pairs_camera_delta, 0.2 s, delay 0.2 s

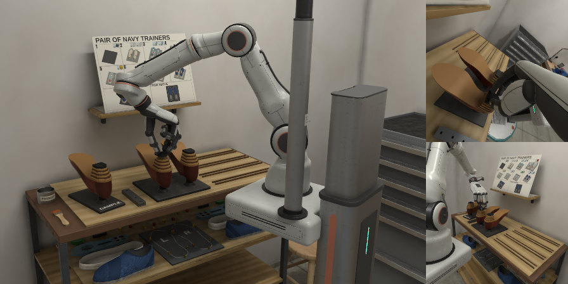R -193 24 1738, -1 96 30, 84 -15 52, 17, tips 21 49 176, 33 85 177, 9 89 178, -15 61 79, -32 59 72. Base. Camera 717, 0 -96 -29

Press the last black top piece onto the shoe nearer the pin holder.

position x=+2 y=+6 z=+2 rotation rx=+0.0 ry=+0.3 rz=-0.1 grip=-15 thumb thumb_x=+1 thumb_y=+7 thumb_z=-2 index index_x=+0 index_y=-1 index_z=+0 middle middle_x=+0 middle_y=-5 middle_z=-2 ring ring_x=+0 ring_y=+0 ring_z=+0 little little_x=+1 little_y=+0 little_z=+0 | base forward=+0 left=+0 turn_left=+0.0
